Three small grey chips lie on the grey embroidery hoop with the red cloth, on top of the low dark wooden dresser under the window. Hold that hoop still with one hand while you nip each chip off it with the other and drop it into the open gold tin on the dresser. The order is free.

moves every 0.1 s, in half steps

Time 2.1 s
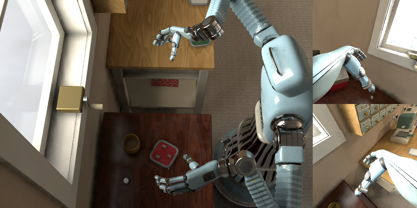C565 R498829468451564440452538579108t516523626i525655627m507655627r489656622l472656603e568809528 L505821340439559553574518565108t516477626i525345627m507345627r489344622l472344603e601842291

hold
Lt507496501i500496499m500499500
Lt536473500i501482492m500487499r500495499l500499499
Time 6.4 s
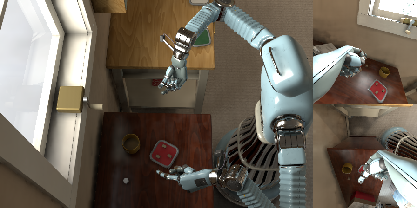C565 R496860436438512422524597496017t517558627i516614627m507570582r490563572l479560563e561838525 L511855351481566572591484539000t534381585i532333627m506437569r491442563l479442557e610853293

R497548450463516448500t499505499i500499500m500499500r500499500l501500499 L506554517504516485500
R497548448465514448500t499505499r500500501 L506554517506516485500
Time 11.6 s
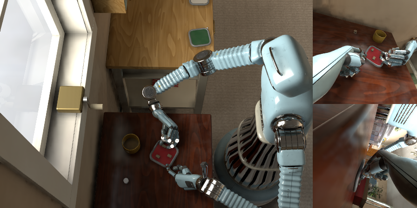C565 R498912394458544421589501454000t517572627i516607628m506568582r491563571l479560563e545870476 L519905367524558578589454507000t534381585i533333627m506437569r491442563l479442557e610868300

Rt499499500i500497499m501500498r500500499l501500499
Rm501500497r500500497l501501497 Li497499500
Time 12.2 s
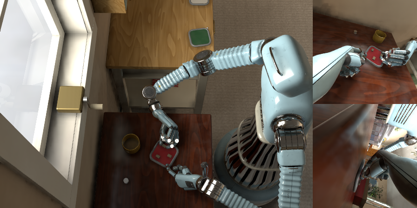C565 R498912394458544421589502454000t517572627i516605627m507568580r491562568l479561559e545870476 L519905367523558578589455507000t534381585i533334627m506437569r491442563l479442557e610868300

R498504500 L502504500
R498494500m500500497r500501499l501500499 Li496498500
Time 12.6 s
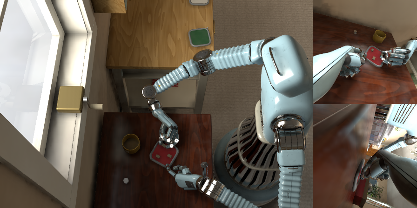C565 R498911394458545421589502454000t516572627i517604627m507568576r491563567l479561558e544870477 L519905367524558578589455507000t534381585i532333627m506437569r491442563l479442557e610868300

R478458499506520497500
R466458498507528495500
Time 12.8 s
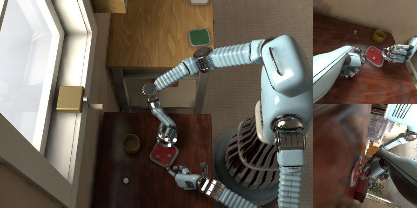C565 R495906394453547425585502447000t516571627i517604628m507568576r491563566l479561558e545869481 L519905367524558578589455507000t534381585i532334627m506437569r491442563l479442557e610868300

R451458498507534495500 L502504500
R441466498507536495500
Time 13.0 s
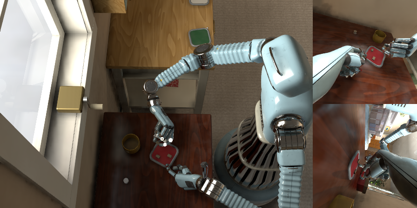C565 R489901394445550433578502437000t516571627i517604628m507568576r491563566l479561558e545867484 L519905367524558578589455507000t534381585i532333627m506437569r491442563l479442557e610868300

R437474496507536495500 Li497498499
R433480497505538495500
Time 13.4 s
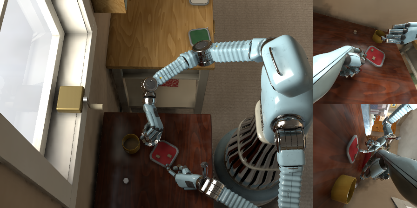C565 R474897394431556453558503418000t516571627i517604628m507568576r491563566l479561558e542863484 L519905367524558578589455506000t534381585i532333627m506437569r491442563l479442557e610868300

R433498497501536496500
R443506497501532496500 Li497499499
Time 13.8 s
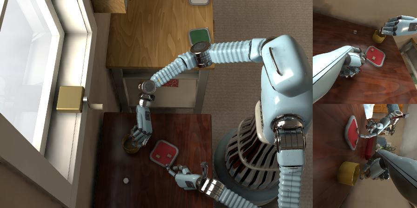C565 R461898394425559471537502407000t516571627i517604628m507568576r491563566l479561558e540861481 L519905367524558578589455506000t534381585i532333627m506437569r491442563l479442557e610868300

R482516500
Li497499500
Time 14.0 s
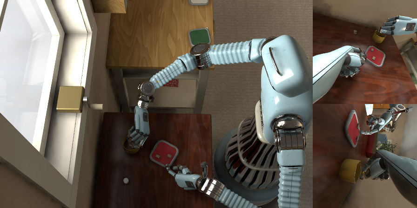C565 R459900394424559472535501406000t516571627i517604628m507568576r491563566l479561558e540862479 L519905367524558578589454506000t534381585i532333627m506437569r491442563l479442557e610868300

R498504500
hold
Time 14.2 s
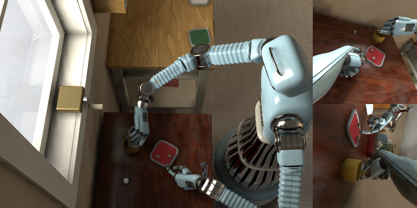C565 R459900395424559472535501406000t516571627i517604628m507568576r491563566l479561558e540862479 L519905367524558578589454506000t534381585i532333627m506437569r491442563l479442557e610868300

hold
Rt501502499i500498500
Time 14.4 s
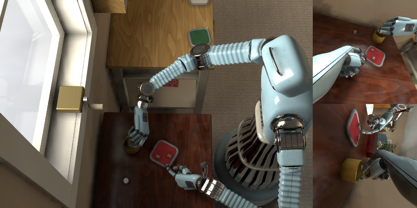C565 R459900394424559473535502406000t516571627i517604628m507568576r491563566l479561558e540862479 L519905367524558578589455506000t534381585i532333627m506437569r491442563l479442557e610868300

R500498500t500501500i500499500l501500500
Rt500499500i500501500l500501500
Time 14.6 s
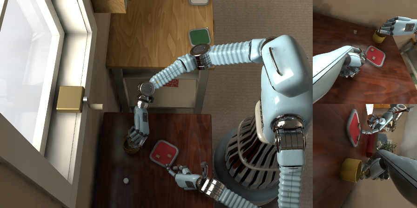C565 R459900394424559473535502406000t516571627i517605628m507568576r491563566l479561558e540862479 L519905367524558578589455506000t534381585i532333627m506437569r491442563l479442557e610868300

R502496500t500497500i500503500l499500500
R512492496t500496502i500505500l500499500
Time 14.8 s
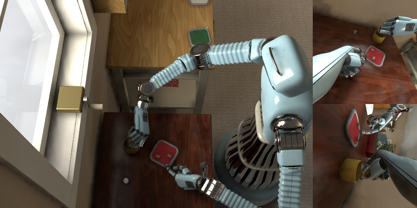C565 R459899394424559473535502406001t516569627i517607628m507568575r491563566l478561558e540862479 L519905367524558578589455506000t534381585i532333627m506437569r491442563l479442557e610868300

R524488495500498500500t500493500i500509500m500500503r500500502l501500502
R537492493500490502500t500492500i500506500m500501504r500500503
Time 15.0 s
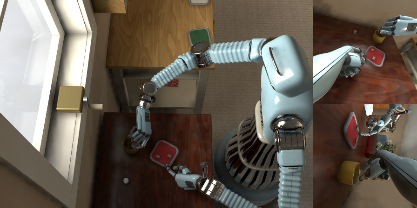C565 R461898394424559472535502407006t516566628i517610628m507568576r491563567l479561558e541861482 L519905367524558578589455506000t534381585i532333627m506437569r491442563l479442557e610868300

R551498489499478504500t500498499m500500504l501500502 Li497499499
R561502486499470504500t500502499m500501503r500500503l501500502
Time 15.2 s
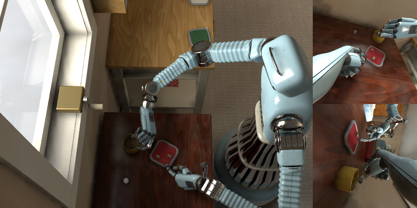C565 R467898392425558467542502409016t517560629i517613628m507570579r491563569l479561560e542862484 L519905367524558578589455506000t534381585i532333627m506437569r491442563l479442557e610868300

R567504485497466504500t500505498l501500502
R569508485497466504500r500500502l501500502
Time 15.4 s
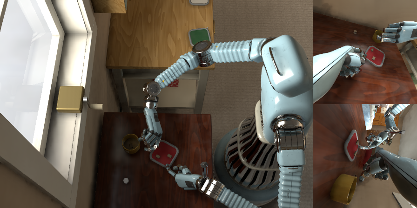C565 R476899390430555455556502417012t517563628i517613628m506570580r491563571l479561562e543864484 L519905367524558578589454506000t534381585i532333627m506437569r491442563l479442557e610868300

R568508483495464507500
R568510483495464505500t499501499m501499501
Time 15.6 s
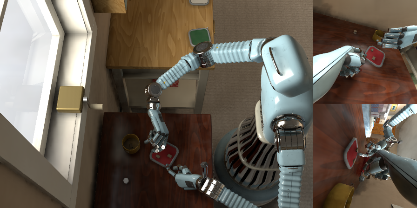C565 R484899388435552445566503425012t517564627i517613628m507570581r491563571l479561562e544866484 L519905367524558578589454506000t534381585i532333627m506437569r491442563l479442557e610868300

R566514483493464505500
R565518486493466505500
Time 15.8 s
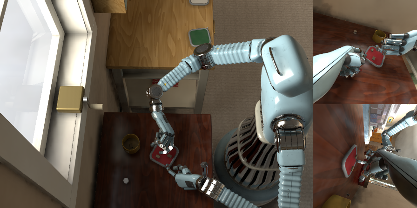C565 R491901386442549436575502434012t517563627i517613628m507570581r491563571l479561562e545868483 L519905367524558578589454506000t534381585i532333627m506437569r491442563l479442557e610868300

R563520486493468505500
R553522487491470505500
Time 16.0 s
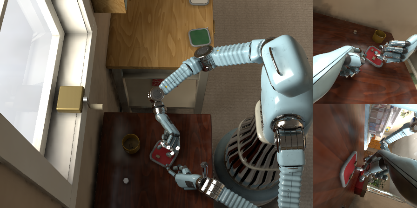C565 R498903384449546428582502443012t518564627i517613628m507570581r491563571l479561562e546870482 L519905367524558578589454506000t534381585i532333627m506437569r491442563l479442557e610868300

R541524489492476503500
R527522492496486501500 Li497500500
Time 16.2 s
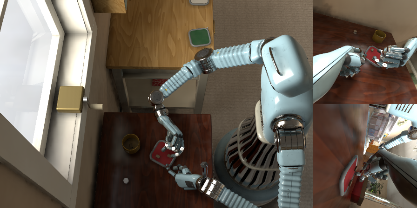C565 R503905383454544423586502449012t518564627i517613628m507570581r491563571l479561562e546872480 L519905367524558578589454506000t534381585i532333627m506437569r491442563l479442557e610868300

R516518496
R506512497
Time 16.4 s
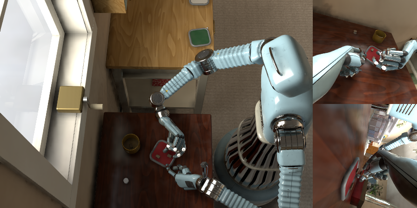C565 R504907382455544422587502450012t518564627i517613628m507570581r491563571l479561562e547873479 L519905367524558578589454506000t534381585i532333627m506437569r491442563l479442557e610868300

hold
R500500500
hold
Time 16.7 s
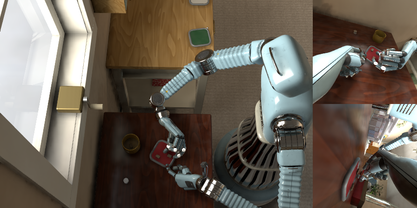C565 R504907382455544422587502450012t518564627i517613628m507570581r491563571l479561562e547873479 L519905367524558578589454506000t534381585i532333627m506437569r491442563l479442557e610868300

R500502502t499505500i500495500
R500512502
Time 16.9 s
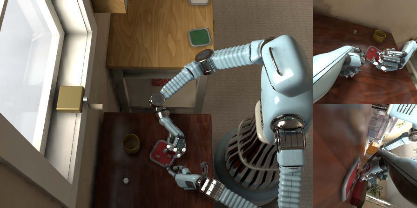C565 R504908382455544422587502450011t518564627i517613628m507570581r491563571l479561562e547873479 L519905367524558578589454506000t534381585i532333627m506437569r491442563l479442557e610868300

R500522502
R500524500t498504501i500495500 Li498499501
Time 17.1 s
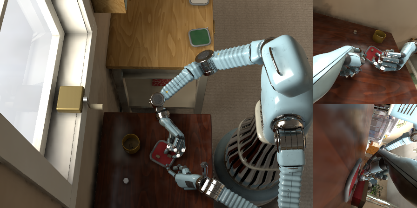C565 R504910383455544422587502450006t518567627i517609628m507570581r491563571l479561562e547874478 L519905367524558578589454507000t534381585i532333627m506437569r491442563l479442557e610868300

R500518500t498507499
R500510500i500495500
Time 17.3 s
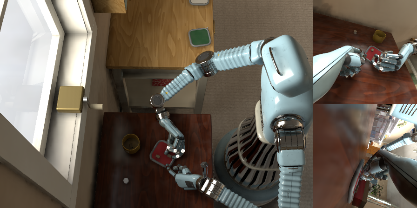C565 R504912383455544422587502450001t518570628i517606628m507569582r491563571l479561562e548874477 L519905367524558578589455507000t534381585i532333628m506437569r491442563l479442557e610868300

Ri500495500 Li498498499
Li497499499
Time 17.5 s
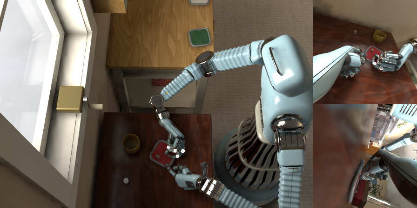C565 R504912383455543422587502450000t518571627i516606628m507569582r491563571l479561562e548874477 L519905367524558578589454507000t534381585i532333628m506437569r491442563l479442557e610868300

Rt498501501i500498499
Rt498500500m500499497r499500498l501500498
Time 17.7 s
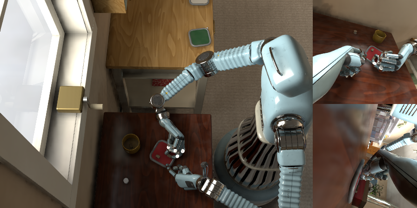C565 R504912383455543422587502450000t518571627i516606628m507569582r491563571l479561562e548874477 L519905367524558578589455507000t534381585i532333628m506437569r491442563l479442557e610868300

Rt498500501i500498499m500499496r499500497l501500497 Li497498498
Rt499500500i501494499r500500496 L500504500
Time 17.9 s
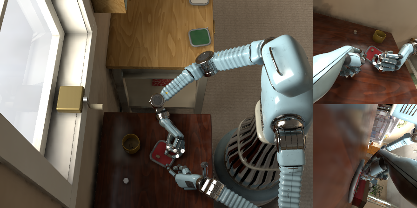C565 R504912383454543422587502450000t517572628i516606627m506567581r490563570l479561561e548874477 L519905367524558578589455507000t534381585i532333628m506437569r491442563l479442557e610868300

Rt499503498m501500497l500500498 Li497499498
Li497500499
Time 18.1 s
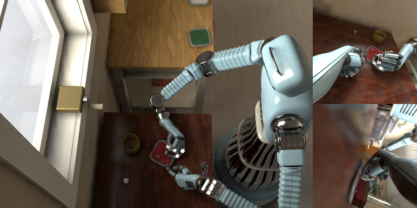C565 R504912383454543422587502450000t517572628i517605627m506566581r491563568l479561559e548874477 L519905367524558578589454507000t534381585i532333627m506437569r491442563l479442557e610868300

hold
Rr499501498l501500499 Li497501501
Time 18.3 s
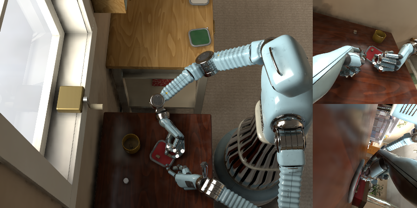C565 R504912383454543422587502450000t517572627i517604627m507566580r491563567l479561559e548874477 L519905367524558578589454507000t534381585i532333626m506437569r491442563l479442557e610868300

Li497500501
R500502500i501495500m500500497 Li497501501
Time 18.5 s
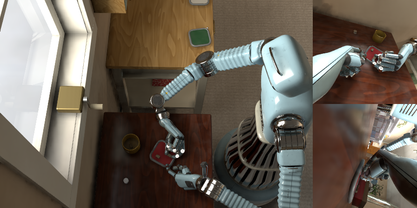C565 R504912383455543422587502450000t517572627i516604627m507567580r491563567l479561558e548874477 L519905367524558578589454507000t534381585i532333626m506437569r491442563l479442557e610868300

R498490500 Li497500501
R492476503
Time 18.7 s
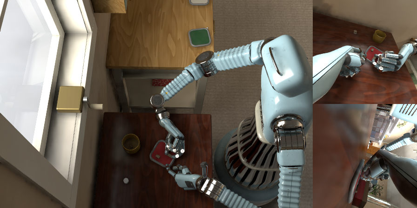C565 R504911383455544422587502450000t517571627i517604628m507567578r490563566l479561558e547874477 L518905367524558578589454507000t534381585i532334627m506437569r491442563l479442557e610868300

R482462504504508497500t500504499m501501497
R471456508506518497500
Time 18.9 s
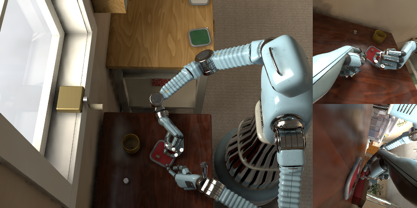C565 R503909383454544423586501450000t517571627i517604628m507567578r490563566l479561558e547872479 L519905367524558578589454507000t534381585i532334628m506437569r491442563l479442557e610868300

R455456512507526495500 Li498500499
R441460514507532495500 Li498499499
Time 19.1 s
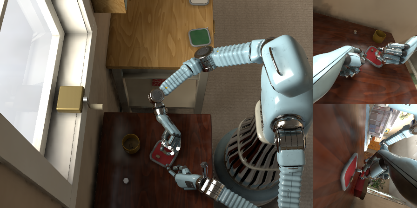C565 R497903385447548430580502440000t517572627i517604628m507568576r490563566l479561558e546870482 L519905367524558578589454507000t534381585i532333627m506437569r491442563l479442557e610868300

R431468515507534495500
R428476518507536493500e493484509 L502504500
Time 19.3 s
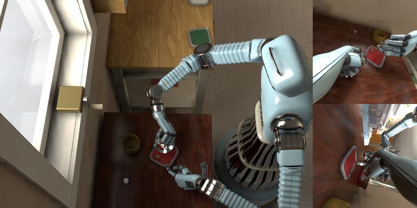C565 R489899386440551439572502431000t517572627i517604628m507568576r490563566l479561558e544867484 L519905367524558578589454507000t534381585i532333627m506437569r491442563l479442557e610868300

R426484520505536493500e493486505
R426488518503536496500
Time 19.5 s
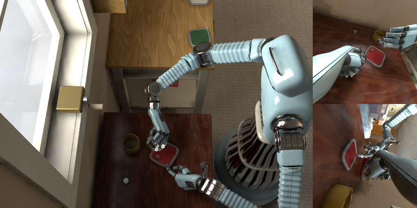C565 R483898388435554446565502424000t517572627i517604628m507568576r490563566l479561558e544865484 L519905367524558578589454507000t534381585i532333627m506437569r491442563l479442557e610868300

R426494518503536496500 Li497500500
R428500518503534496500
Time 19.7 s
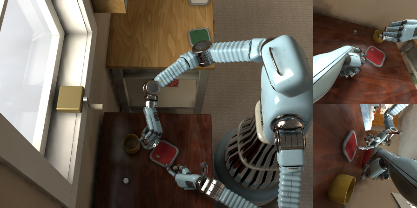C565 R472897391428556459551502414000t517572627i517604628m507568576r490563566l479561558e542863484 L519905367524558578589454507000t534381585i532333627m506437569r491442563l479442557e610868300

R435506514501530496500
R447512511501526496500
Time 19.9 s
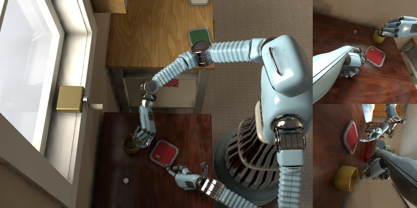C565 R467897393426558466543502410000t517572627i517604628m507568576r490563566l479561558e541862483 L519905367524558578589454507000t534381585i532333627m506437569r491442563l479442557e610868300

R465514509500516498500
R481516507
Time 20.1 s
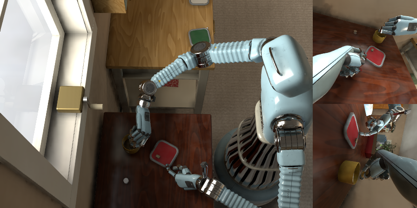C565 R461898394424559472535501407000t517572627i517604628m507568576r490563566l479561558e541862481 L519905367524558578589454507000t534381585i532333627m506437569r491442563l479442557e610868300

R492512503
hold
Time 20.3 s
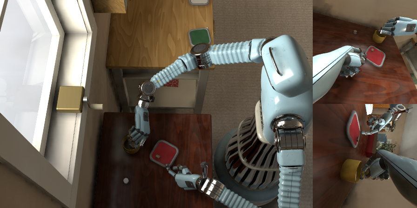C565 R460900395424559472535501406000t517572627i517604628m507568576r490563566l479561558e541862480 L519905367524558578589454507000t534381585i532333627m506437569r491442563l479442557e610868300

hold
R500502500
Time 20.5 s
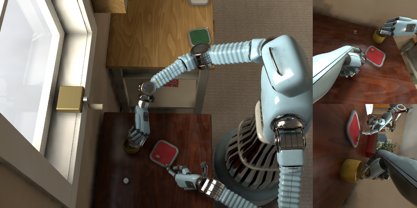C565 R460900395424559473535501406000t517572627i517604628m507568576r490563566l479561558e541862480 L519905367524558578589454507000t534381585i532333627m506437569r491442563l479442557e610868300

Rt500503499i500497499
R500500500t500501500i500499500
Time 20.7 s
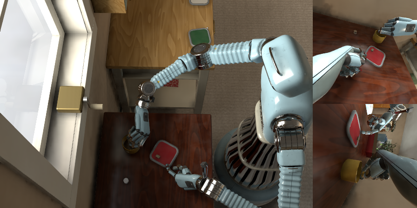C565 R460900395424559473535501406000t517572627i517604628m507568576r490563566l479561558e541862480 L519905367524558578589454507000t534381585i532333627m506437569r491442563l479442557e610868300

R500498500t500499500i500501500l500501500
R500496500t500497500i500503500l500501500
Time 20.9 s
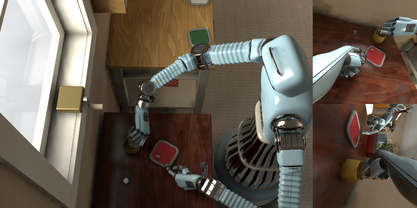C565 R460900395424559473535501406000t517570627i517605628m508568576r490563566l479562558e541862480 L519905367524558578589454507000t534381585i532333627m506437569r491442563l479442557e610868300

R502494500t500496502i500505500l500499500
R508492497t500492499i500510500m500500503r500500502l501500501 Li497499500
